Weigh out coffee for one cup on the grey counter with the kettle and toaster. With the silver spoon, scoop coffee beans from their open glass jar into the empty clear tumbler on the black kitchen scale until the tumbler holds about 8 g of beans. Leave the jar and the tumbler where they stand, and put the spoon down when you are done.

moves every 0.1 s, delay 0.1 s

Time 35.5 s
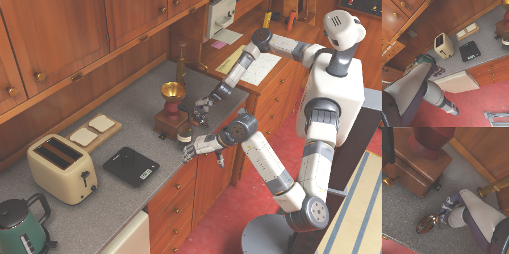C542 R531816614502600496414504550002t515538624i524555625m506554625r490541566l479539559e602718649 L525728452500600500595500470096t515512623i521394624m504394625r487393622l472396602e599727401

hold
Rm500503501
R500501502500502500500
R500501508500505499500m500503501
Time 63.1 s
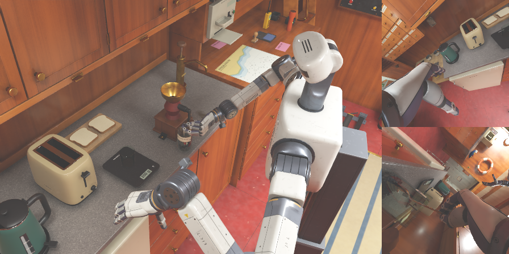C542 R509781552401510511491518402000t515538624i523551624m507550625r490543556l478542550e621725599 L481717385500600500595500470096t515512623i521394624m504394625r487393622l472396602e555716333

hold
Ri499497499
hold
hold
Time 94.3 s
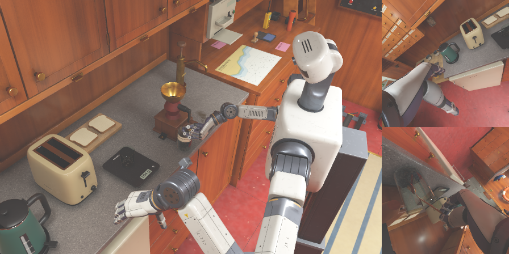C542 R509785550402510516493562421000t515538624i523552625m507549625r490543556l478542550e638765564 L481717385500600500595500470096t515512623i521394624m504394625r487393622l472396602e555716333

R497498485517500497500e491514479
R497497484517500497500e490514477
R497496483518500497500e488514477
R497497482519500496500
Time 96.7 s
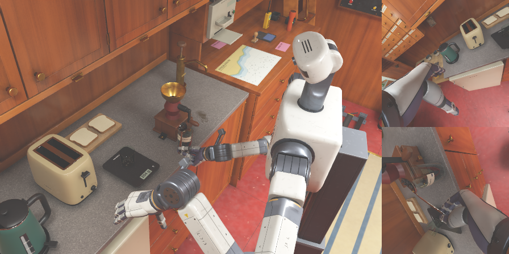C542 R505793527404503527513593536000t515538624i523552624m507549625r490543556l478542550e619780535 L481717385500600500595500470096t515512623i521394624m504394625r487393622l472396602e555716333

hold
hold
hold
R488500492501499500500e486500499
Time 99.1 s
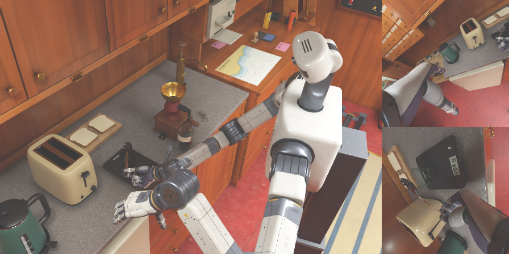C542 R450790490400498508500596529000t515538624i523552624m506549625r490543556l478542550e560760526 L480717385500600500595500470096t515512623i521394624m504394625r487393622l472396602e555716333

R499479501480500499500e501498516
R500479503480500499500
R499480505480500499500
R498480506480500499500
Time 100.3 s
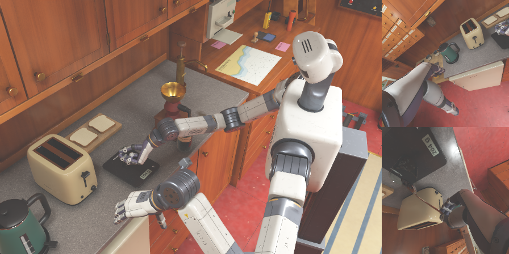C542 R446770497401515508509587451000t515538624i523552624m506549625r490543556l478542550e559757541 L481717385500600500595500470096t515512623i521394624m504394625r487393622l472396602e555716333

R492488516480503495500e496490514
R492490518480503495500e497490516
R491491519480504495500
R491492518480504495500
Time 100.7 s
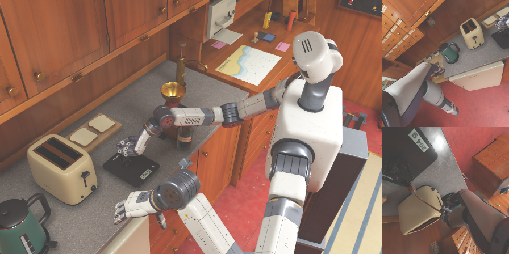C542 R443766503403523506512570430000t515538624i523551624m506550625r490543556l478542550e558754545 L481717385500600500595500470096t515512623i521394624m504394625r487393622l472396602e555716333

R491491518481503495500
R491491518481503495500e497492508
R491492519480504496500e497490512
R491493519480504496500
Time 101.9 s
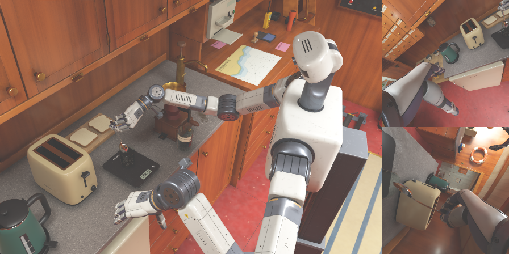C542 R434758524409542496503498400000t514538624i523551624m506550625r490543556l478542550e555748550 L481717385500600500595500470096t515512623i521394624m504394625r487393622l472396602e555716333

R498494508493503498500
hold
R500499501499500500500
R500500500
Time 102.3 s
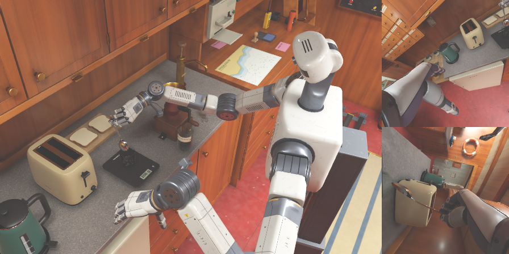C542 R433756528410544495499487401000t514538624i523551624m506551625r490543556l478542550e554747550 L481717385500600500595500470096t515512623i521394624m504394625r487393622l472396602e555716333

hold
Ri499495498m499493496
R504494497503500502500
R512483492508498506500
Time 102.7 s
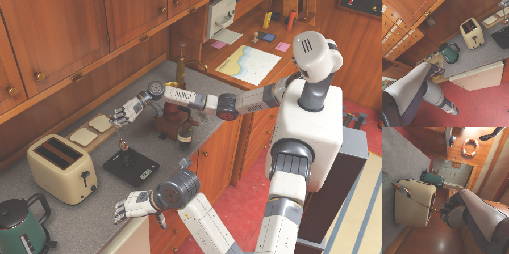C542 R433756528410544494499486401000t514538624i523551624m506551625r490543556l478542550e555747550 L481717385500600500595500470096t515512623i521394624m504394625r487393622l472396602e555716333

R523478491512498508500
R532479496512498509500
R542487504511500508500
R548494513509502507500
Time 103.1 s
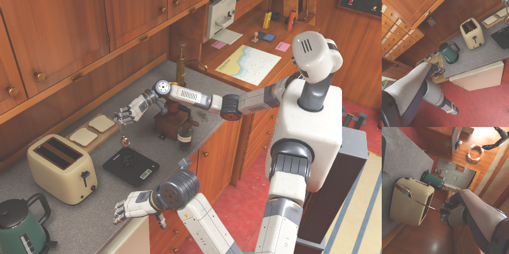C542 R440749525407536498502499400000t514538624i523551624m506550625r490543556l478542550e561751554 L480717385500600500595500470096t515512623i521394624m504394625r487393622l472396602e555716333

R553499519507503505500
R556501522506503505500
R557501522506503505500
R557502522506504505500
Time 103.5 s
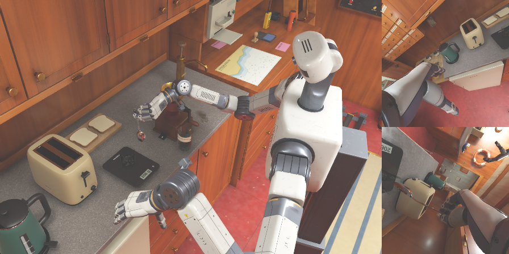C542 R460747532404528504498510400000t514538624i523551624m506550625r490543556l478542550e579759564 L481717385500600500595500470096t515512623i521394624m504394625r487393622l472396602e555716333

R556501522506504505500t501513495i498494498
R557502523506504505500e563503517
R556502523506503505500e565499514
R557503523506504505500
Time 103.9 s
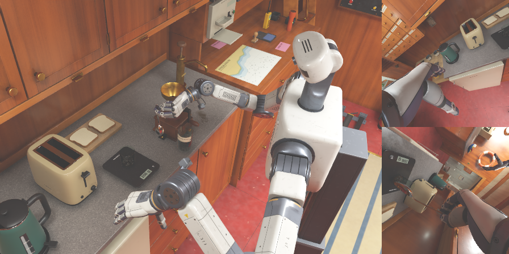C542 R482748541403521511492517402000t514538624i523551624m506550625r490543556l478542550e603761572 L481717385500600500595500470096t515512623i521394624m504394625r487393622l472396602e555716333

R553505521507504505500
R548510518507503504500
R537517513506502503500
R526526508504502502500e539495493
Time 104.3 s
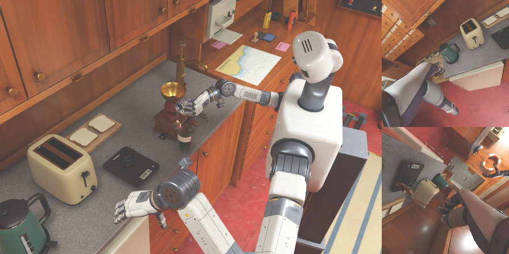C542 R502749549402514517487525404000t514538624i523551624m506550625r490543556l478542550e628757576 L481717385500600500595500470096t515512623i521394624m504394625r487393622l472396602e555716333

R515534504501502502500e527502488
R506539502498501501500e516506487
R502540501496500501500
R500537502495500501500
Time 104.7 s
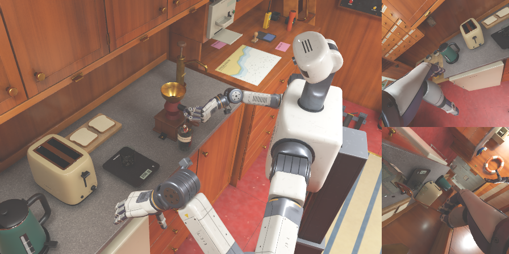C542 R510761551402511519484527405000t514538624i523551624m506550625r490543556l478542550e640757573 L481717385500600500595500470096t515512623i521394624m504394625r487393622l472396602e555716333

R501533503495500501500
R500529503
R500524502498500500500
R500520502
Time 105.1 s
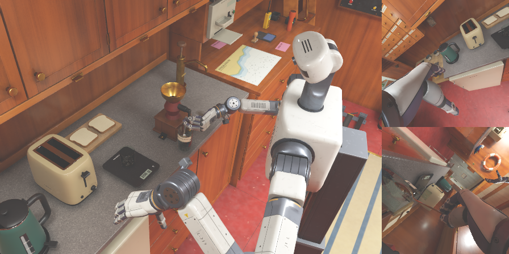C542 R510774552402510519484521404000t514538624i523551624m506550625r490543556l478542550e641760568 L481717385500600500595500470096t515512623i521394624m504394625r487393622l472396602e555716333

R501515505501500499500
R502511508504500499500
R503508509506500499500
R503506508509500498500
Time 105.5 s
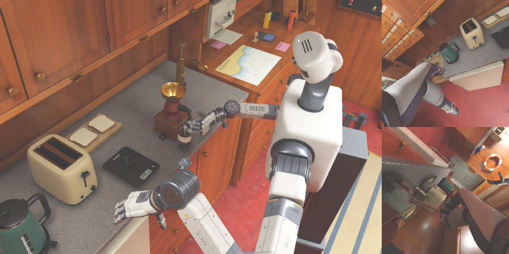C542 R510780554402511519484522404000t514538624i523551624m506550625r490543556l478542550e641763565 L481717385500600500595500470096t515512623i521394624m504394625r487393622l472396602e555716333

R502504504513500497500
R501504500516500497500
R500504495517500497500
R499505491517500497500
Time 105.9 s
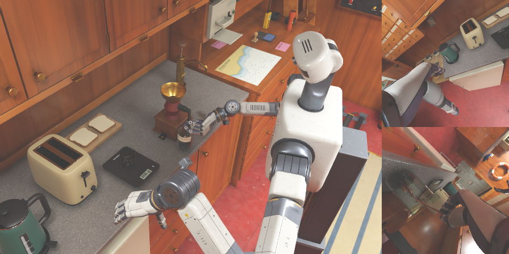C542 R511782556403511520485537408000t514538624i523551624m506550625r490543556l478542550e642759569 L481717385500600500595500470096t515512623i521394624m504394625r487393622l472396602e555716333

R498504488517500497500
R498505486516500497500
R498504486516500497500
R498503486516500497500i499493497m500495498
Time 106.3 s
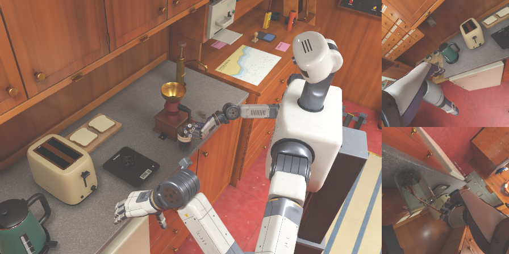C542 R510784552403510522487557419000t515538624i523552625m506550625r490543556l478542550e640762567 L481717385500600500595500470096t515512623i521394624m504394625r487393622l472396602e555716333

R498501486516500497500e494518473
R498499484516500497500e493518472
R498498483517500497500
R497496483518500497500
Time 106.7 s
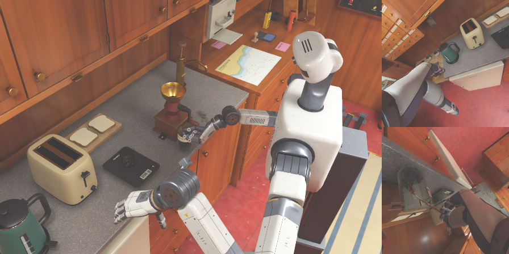C542 R510785546403508524489573433000t515538624i523552625m507550625r490543556l478542550e638768557 L481717385500600500595500470096t515512623i521394624m504394625r487393622l472396602e555716333

R497497483519501497500
R497498482520501496500
R497501482520500496500
R497502483521500496500e489511475
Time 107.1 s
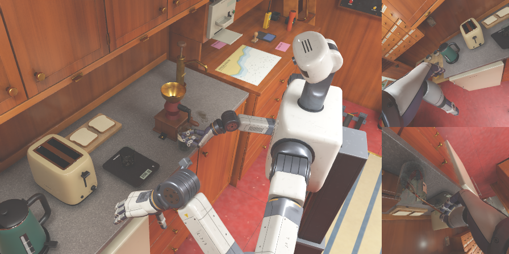C542 R509784539404506526492588452000t515538624i523552625m507549625r490543556l478542550e634774548 L481717385500600500595500470096t515512623i521394624m504394625r487393622l472396602e555716333

R497505484521500496500e491510474
R498507485521500496500e491509475
R498508486521500496500e493506479
R498508488521500496500e493505481
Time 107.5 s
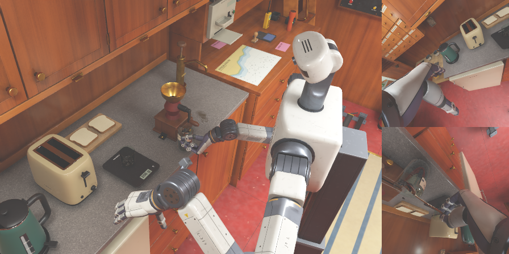C542 R508785533404503527497598478000t515538624i523552625m507549625r490543556l478542550e630777539 L481717385500600500595500470096t515512623i521394624m504394625r487393622l472396602e555716333

R498508489521500496500
R499509491521500496500
R499509492520500497500e491502501
R500510495521500496500e489501506
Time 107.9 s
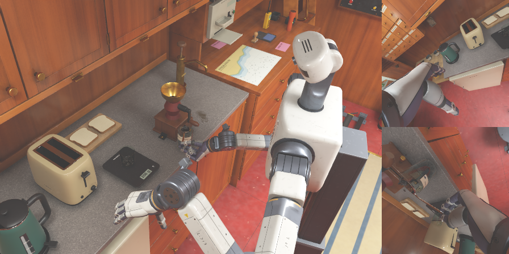C542 R507788529404501528502600506000t515538624i523552625m507549625r490543556l478542550e627779533 L481717385500600500595500470096t515512623i521394624m504394625r487393622l472396602e555716333

R499508497520500497500e490501504
R500507498517500497500
R500505498513500498500
R500504499510500498500
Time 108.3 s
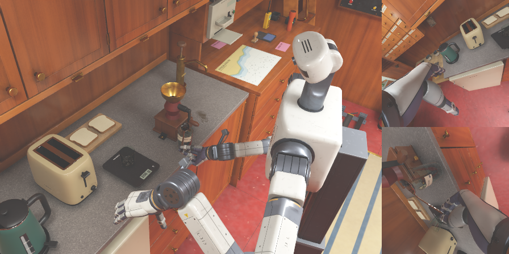C542 R507792527404497527506595531000t515538624i523552625m507549625r490543556l478542550e624779534 L481717385500600500595500470096t515512623i521394624m504394625r487393622l472396602e555716333

R500502499506501499500
R500501500
hold
hold
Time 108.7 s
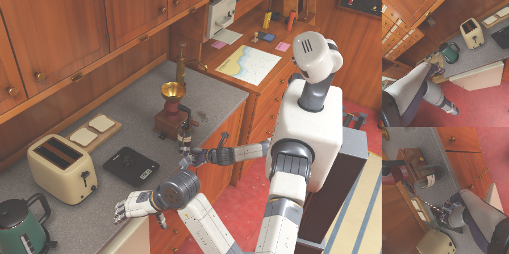C542 R507792527404496528508591540000t515538624i523552625m507549625r490543556l478542550e623780533 L481717385500600500595500470096t515512623i521394624m504394625r487393622l472396602e555716333

Rt500513496i498492497
hold
hold
hold
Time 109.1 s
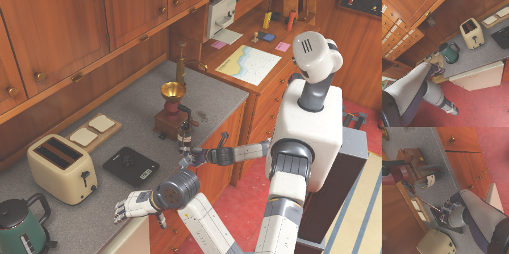C542 R507793527404496528508592539000t515538624i523551625m507549625r490543556l478542550e623780533 L481717385500600500595500470096t515512623i521394624m504394625r487393622l472396602e555716333

hold
hold
R486500491500498500500e481500507
R471500482500496500500e462499512
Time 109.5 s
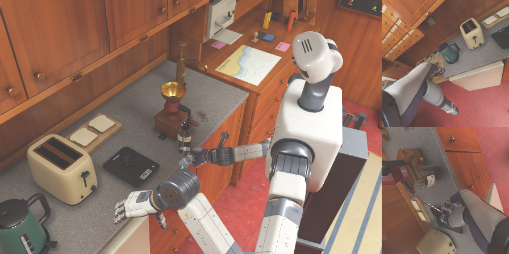C542 R507793527404496528508592539000t515538625i523551625m507549625r490543556l478542550e623780533 L481717385500600500595500470096t515512623i521394624m504394625r487393622l472396602e555716333

R461499476500496500500e449497514
R460500476499496500500e448495511
R461500475499496500500e448492509
R462500475499496500500e453492502
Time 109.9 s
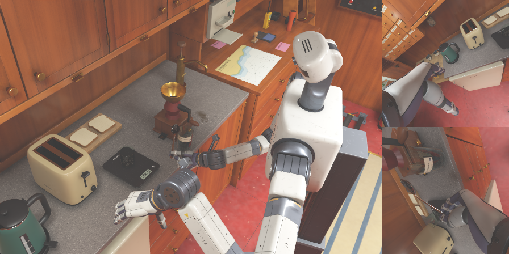C542 R495793519403496524506592539000t515538625i523551625m507549625r490543556l478542550e607779537 L481717385500600500595500470096t515512623i521394624m504394625r487393622l472396602e555716333

R462500476499496500500
R462500476499495500500
R462500475499495500500
R462500475499495500500
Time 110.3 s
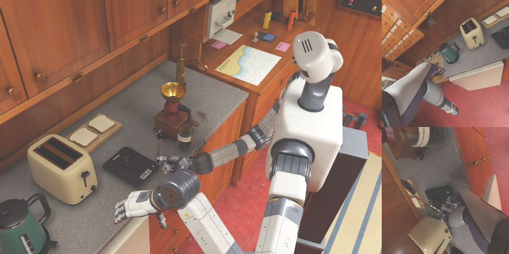C542 R480793510402496519503592538000t515538625i523551625m507549625r490543556l478542550e590776535 L481717385500600500595500470096t515512623i521394624m504394625r487393622l472396602e555716333

R462500476498496500500
R462500476498496500500
R462499475499496500500e464483485
R463499476499496501500e460478491
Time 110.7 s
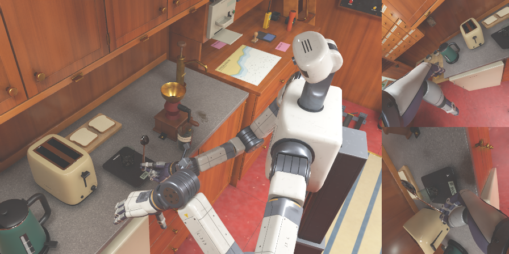C542 R465793500401496513501593537000t515538625i523551625m507549625r490543556l478542550e578772527 L481717385500600500595500470096t515512623i521394624m504394625r487393622l472396602e555716333

R467496479496496500500e463477497
R473494483493497500500e470479499
R481488487489497500500e478483505
R489484492485498500500e485487512
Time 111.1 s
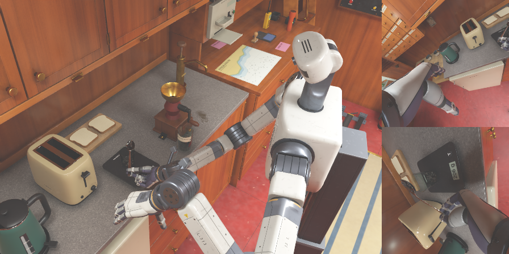C542 R452792491401495509498595532000t515538625i523551625m507549625r490543556l478542550e564764524 L480717385500600500595500470096t515512623i521394624m504394625r487393622l472396602e555716333

R495481497482499499500e491491518
R499480500480500499500e497495518
R500480502479500499500
R499479504479500499500
